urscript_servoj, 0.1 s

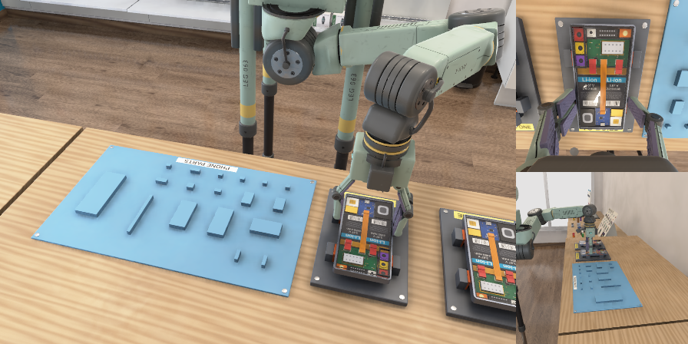R joints -90 103 75 116 71 98 151, 586 207 910, -1 0 -100, 1 -100 0, 86. Torso joints 587. Camera 1108 159 1433, -73 -20 -66, -26 97 0
servoj([-1.5701, 1.7989, 1.3022, 2.0198, 1.2435, 1.7101, 2.6270])
rq_move(73)
set_torso([0.587])

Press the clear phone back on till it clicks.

servoj([-1.5679, 1.8054, 1.2929, 2.0119, 1.2344, 1.7175, 2.6288])
